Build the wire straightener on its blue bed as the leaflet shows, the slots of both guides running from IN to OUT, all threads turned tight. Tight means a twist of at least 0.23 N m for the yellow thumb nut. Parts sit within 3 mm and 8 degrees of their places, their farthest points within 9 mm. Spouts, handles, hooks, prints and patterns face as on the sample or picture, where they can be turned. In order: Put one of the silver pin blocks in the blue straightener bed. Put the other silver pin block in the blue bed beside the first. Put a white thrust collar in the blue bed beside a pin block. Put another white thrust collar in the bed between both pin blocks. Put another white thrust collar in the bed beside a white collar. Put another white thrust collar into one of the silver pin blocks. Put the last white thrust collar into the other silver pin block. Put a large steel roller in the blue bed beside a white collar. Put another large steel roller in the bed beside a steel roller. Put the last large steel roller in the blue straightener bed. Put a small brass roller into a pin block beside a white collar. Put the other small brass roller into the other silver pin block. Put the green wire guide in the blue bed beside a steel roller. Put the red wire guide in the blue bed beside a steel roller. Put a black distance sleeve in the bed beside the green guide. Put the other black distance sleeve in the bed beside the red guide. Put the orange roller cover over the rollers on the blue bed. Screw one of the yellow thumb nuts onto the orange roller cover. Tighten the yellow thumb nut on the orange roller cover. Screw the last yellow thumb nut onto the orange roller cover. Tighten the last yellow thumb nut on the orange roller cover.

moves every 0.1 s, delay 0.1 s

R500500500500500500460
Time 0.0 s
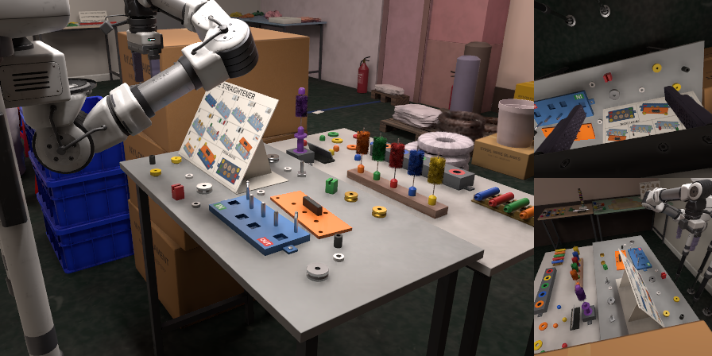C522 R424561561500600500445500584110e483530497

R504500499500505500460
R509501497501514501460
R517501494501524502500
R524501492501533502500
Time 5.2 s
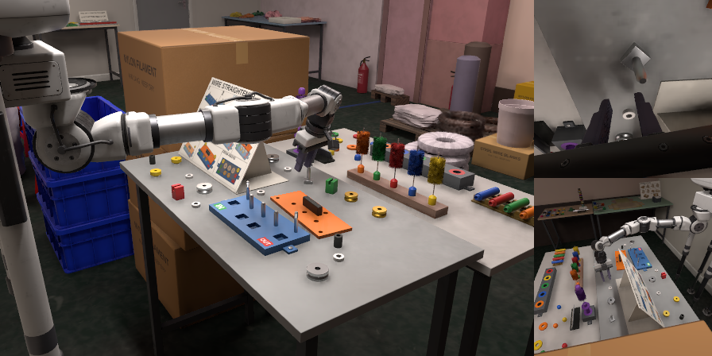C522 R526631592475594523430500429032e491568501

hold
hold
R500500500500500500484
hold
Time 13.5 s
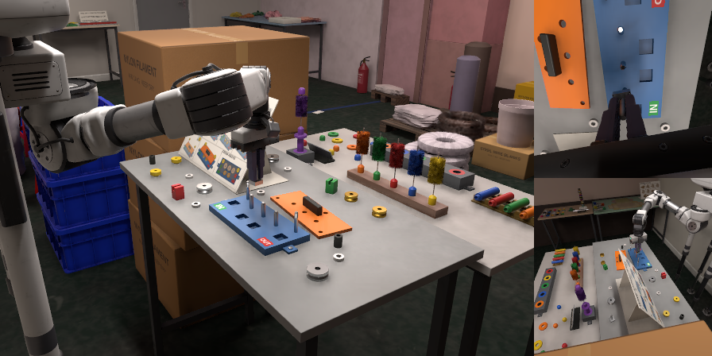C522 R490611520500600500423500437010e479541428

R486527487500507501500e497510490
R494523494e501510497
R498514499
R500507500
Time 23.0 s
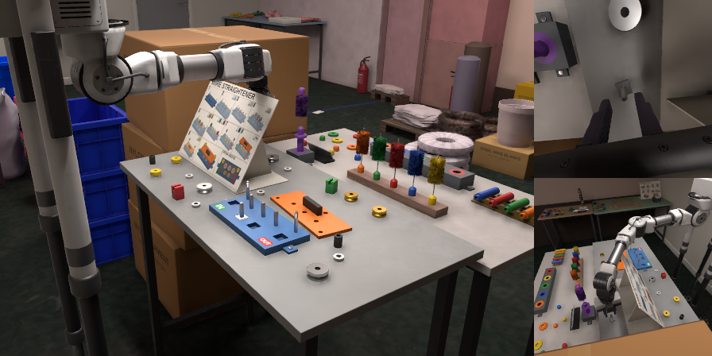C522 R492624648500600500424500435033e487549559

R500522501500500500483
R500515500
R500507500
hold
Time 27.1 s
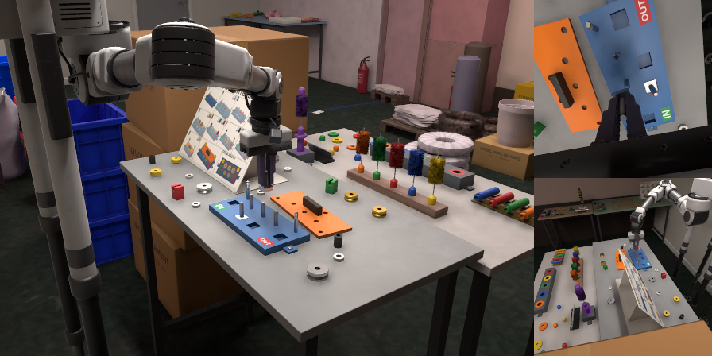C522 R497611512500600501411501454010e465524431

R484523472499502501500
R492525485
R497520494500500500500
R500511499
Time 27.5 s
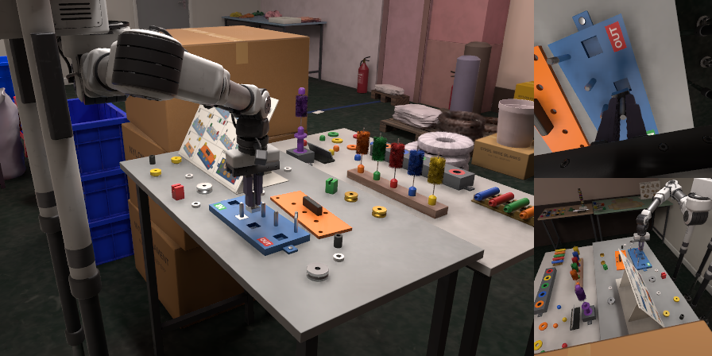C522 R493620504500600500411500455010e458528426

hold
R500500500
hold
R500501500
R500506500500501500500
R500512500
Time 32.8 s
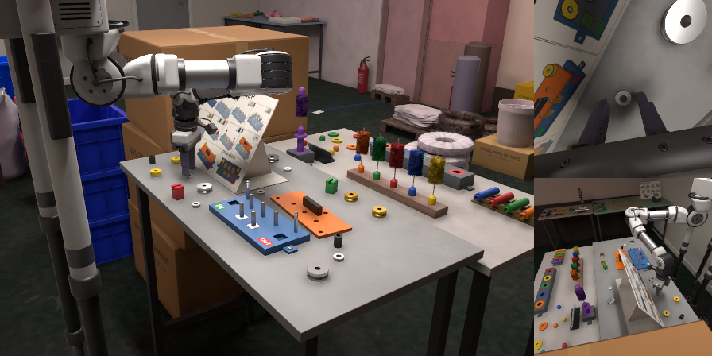C522 R443633587500600500479500402039e503548524

R499508500
R500504500
hold
hold
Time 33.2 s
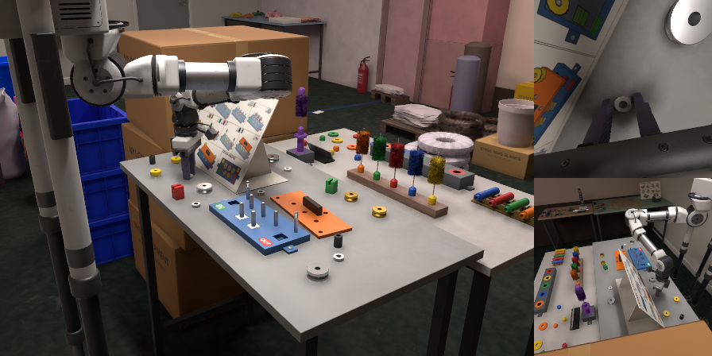C522 R442635587500600500479500402029e503549525

R500500500500500501471
hold
R500500500500500500500
hold
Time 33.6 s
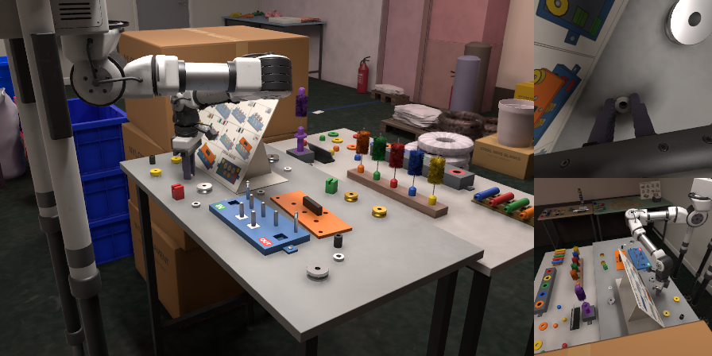C522 R442635587500600500479500402022e503549524

R501499500
R502491498
R504481495500502500500
R512476485500506500500
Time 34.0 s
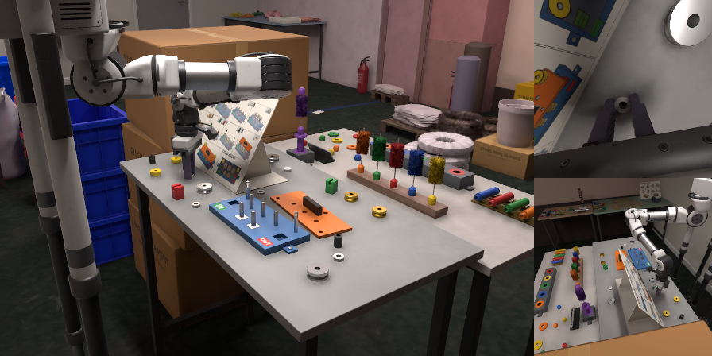C522 R443633587500600500479500402022e504547523

R521476473500510500500
R529481464500513500500
R532487460500514500500
R533491459500515500500
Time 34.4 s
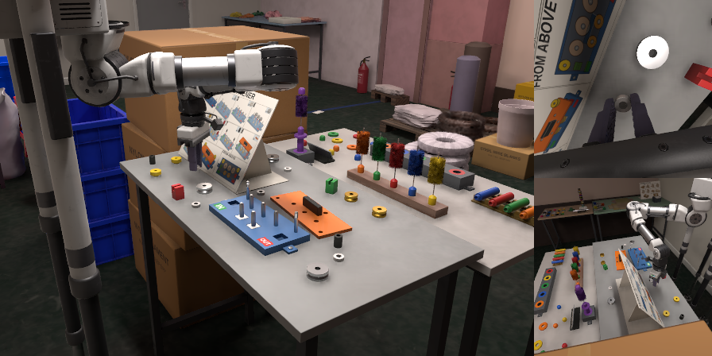C522 R452624575500600500464500407022e506540501

R533492459499516500500
R533492459499516500500
R534492459500515500500
R534492459500515500500
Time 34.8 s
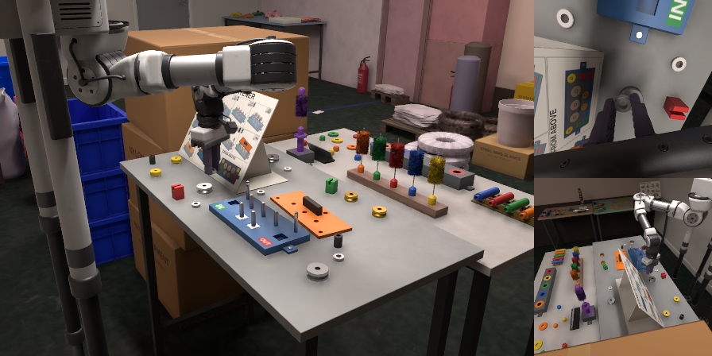C522 R466620557500600500444500417022e500534473

R534491459499516500500
R533491459499516500500
R533493460500515500500
R531497462500514500500
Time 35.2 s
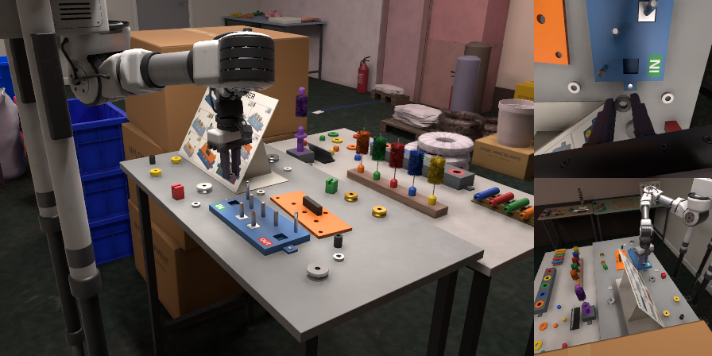C522 R481616540500600500426500432022e487529451

R528501466500513500500
R519507477500509499500
R510511488
R504509496499501500500
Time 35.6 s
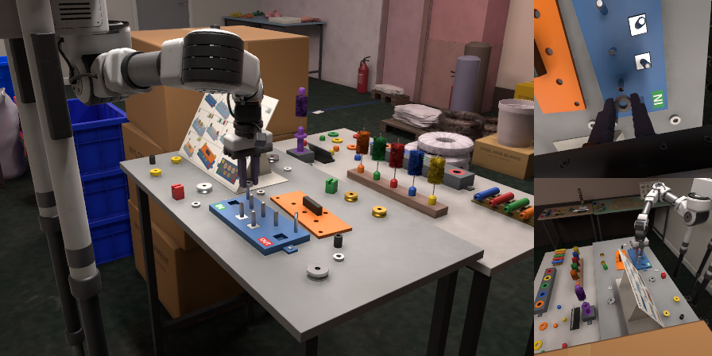C522 R490618527500600501417500445022e479529441

hold
hold
hold
R500505500
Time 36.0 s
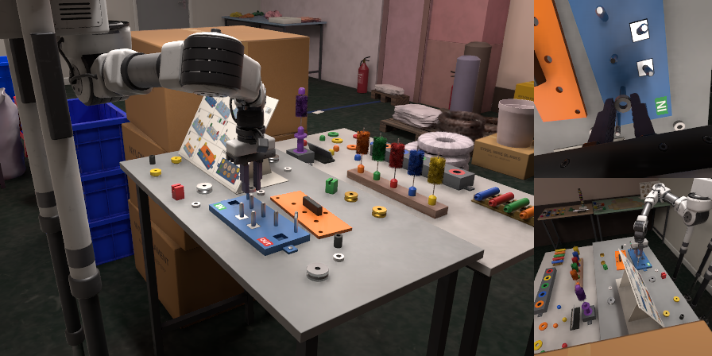C522 R491619527500600500417500445022e480529442

R500510500
R500511500
R500510500
R500514500
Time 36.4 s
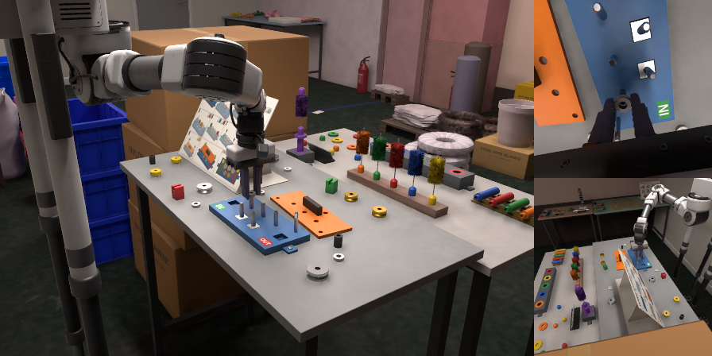C522 R491624527500600500417500445022e481532442

R500518501
R500518501
R500515500
R500508500
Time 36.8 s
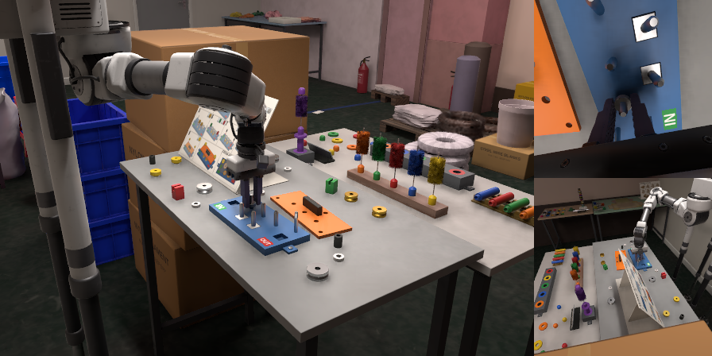C522 R491631527500600500417500445022e482536443

R500503500
hold
hold
R500501500500500500510
R500501500500500500509
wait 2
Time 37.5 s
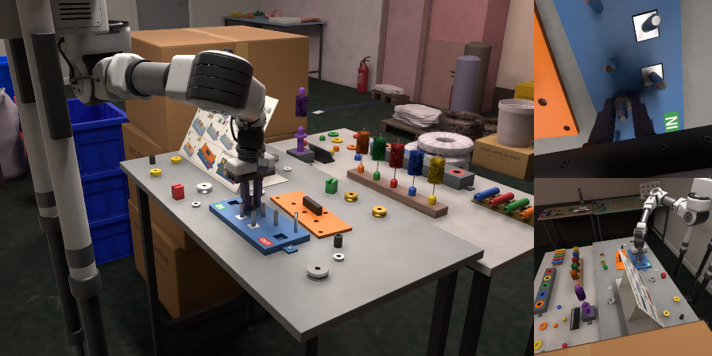C522 R491631527500600500417500445024e482536443

hold
hold
R500494500
R500483500
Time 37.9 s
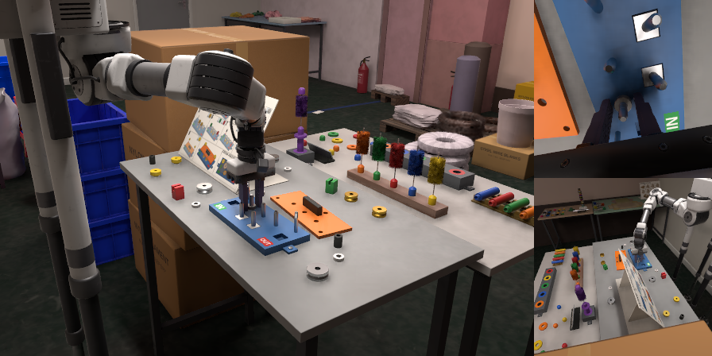C522 R491631527500600500417500445031e482536443

R501472504501500500500
R502463512504501502500
R503466526508503504500
R506478541512505506500
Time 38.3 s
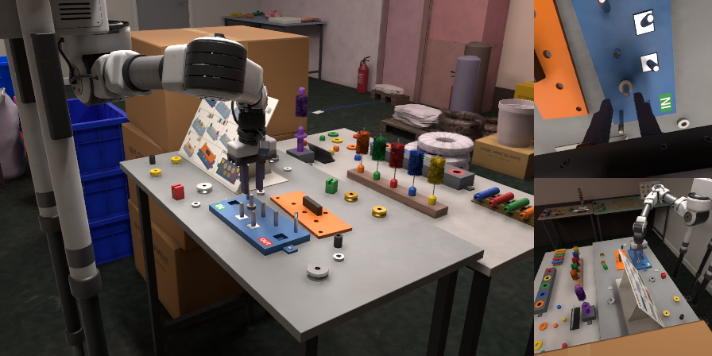C522 R492617532497600506415501447031e481530443

R508493551514506508508
R509503554515507509500e518537518
R507515546513506508500e515539516
R505528532509504506500
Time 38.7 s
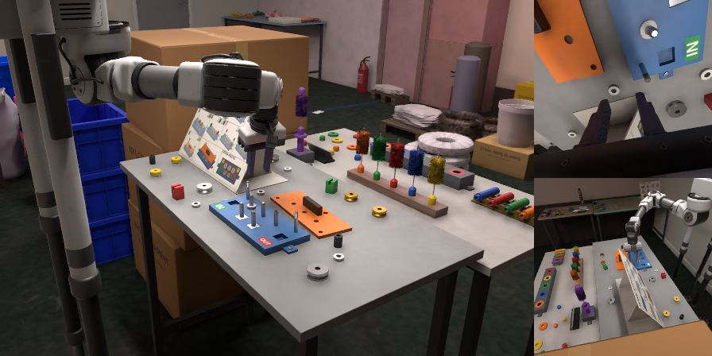C522 R495618553487596526411500455039e488543450

R503532518506502503500
R501527508503501501500
R500517502
R500508500
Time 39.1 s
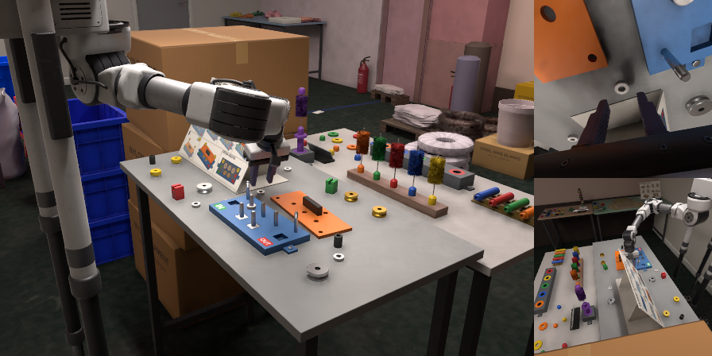C522 R496629558485594531410500456039e490552452

hold
hold
hold
R500504499
R500509499
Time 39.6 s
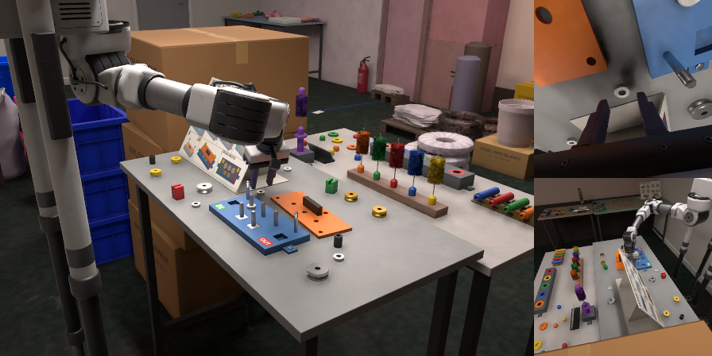C522 R496630558485594531410500456039e490552452

R501511500
R500511500500500500490
R500508500
R500504500
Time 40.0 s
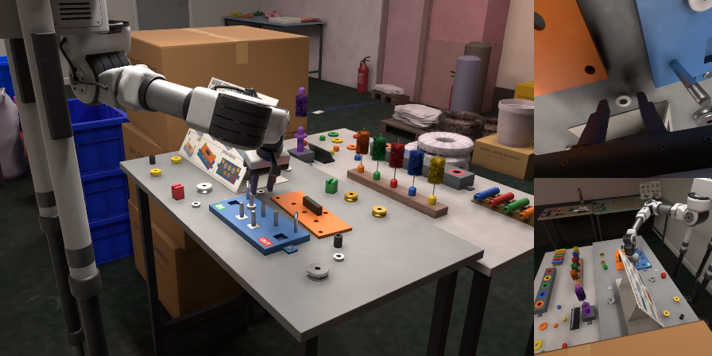C522 R496634558485594531410500456039e490554453

hold
hold
R500500500500500500471
hold
